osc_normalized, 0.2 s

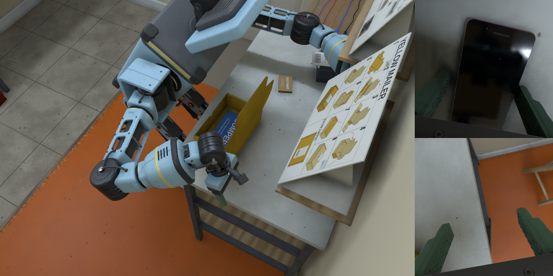R 455 -408 956, 26 0 -96, 2 -100 0, 80. L 688 156 832, 0 1 -100, -99 10 0, 81. Base. Camera 652 -809 1951, -30 45 -84, 87 49 -4

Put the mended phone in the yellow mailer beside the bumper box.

[0.000, 0.000, 0.000, 0.000, 0.000, 0.000, -0.46, 0.000, 0.000, 0.000, 0.000, -0.004, 0.006, -0.43, 0.000, 0.000, 0.000]
